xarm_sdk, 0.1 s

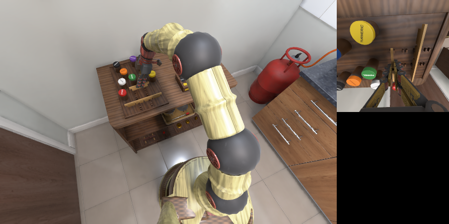R 611 355 836, -13 32 -94, -93 -36 0, 5. Camera 43 194 1535, 47 -1 -88, -2 -100 0
arm.set_servo_cartesian([611.1, 355.0, 836.4, -179.9, 20.4, -68.8])
arm.set_gripper_position(31)

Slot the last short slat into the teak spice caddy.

arm.set_servo_cartesian([616.4, 327.6, 862.7, -180.0, 20.3, -71.3])
arm.set_gripper_position(0)
